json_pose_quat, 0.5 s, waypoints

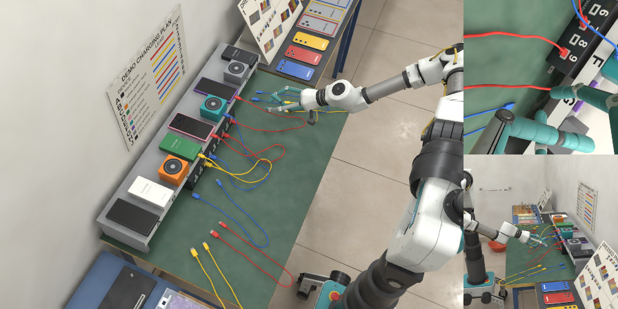R 571 -446 97, 83 10 -55, 55 6 83, 49, tips 0 53 154, 17 10 199, -17 10 199. Base. Camera 223 572 1385, 25 -49 -83, -90 -44 -1
{"arm": {"position": [0.571, -0.446, 0.097], "rotation": [0.313, 0.586, 0.658, 0.354], "gripper": 0.049, "thumb": [0.000, 0.053, 0.154], "index": [0.017, 0.010, 0.199], "middle": [-0.017, 0.010, 0.199]}, "base": [0.000, 0.000, 0.000]}

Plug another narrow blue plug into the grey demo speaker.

{"arm": {"position": [0.580, -0.579, 0.081], "rotation": [0.283, 0.524, 0.707, 0.382], "index": [0.018, 0.010, 0.199]}}
